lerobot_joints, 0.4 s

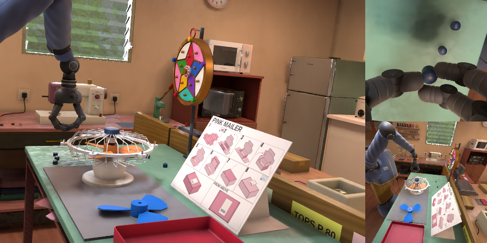R joints 134 2 -108 117 -55 32 6, 510 181 985, 1 -1 -100, -93 -37 0, 1, tips 0 -14 159, 15 19 162, -15 1 157. Torso joints 532. Base. Camera 639 -1498 1333, 20 97 -16, 98 -19 10
{"j1.pos": 134.3, "j2.pos": 1.9, "j3.pos": -108.0, "j4.pos": 117.3, "j5.pos": -55.2, "j6.pos": 31.8, "j7.pos": 6.1, "grip.pos": 1, "thumb_x.pos": 0.0, "thumb_y.pos": -14.0, "thumb_z.pos": 158.7, "index_x.pos": 15.2, "index_y.pos": 18.7, "index_z.pos": 161.5, "middle_x.pos": -15.2, "middle_y.pos": 1.1, "middle_z.pos": 156.5, "t1.pos": 531.8, "forward.pos": 0.0, "left.pos": 0.0, "turn_left.pos": 0.0}

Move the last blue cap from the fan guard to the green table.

{"j1.pos": 130.6, "j2.pos": -7.1, "j3.pos": -106.1, "j4.pos": 114.5, "j5.pos": -53.8, "j6.pos": 27.8, "j7.pos": 12.8, "grip.pos": 0, "thumb_x.pos": 0.0, "thumb_y.pos": -7.3, "thumb_z.pos": 154.9, "index_x.pos": 15.2, "index_y.pos": 5.5, "index_z.pos": 155.4, "middle_x.pos": -15.2, "middle_y.pos": 0.3, "middle_z.pos": 156.4, "t1.pos": 531.5, "forward.pos": 0.0, "left.pos": 0.0, "turn_left.pos": 0.0}
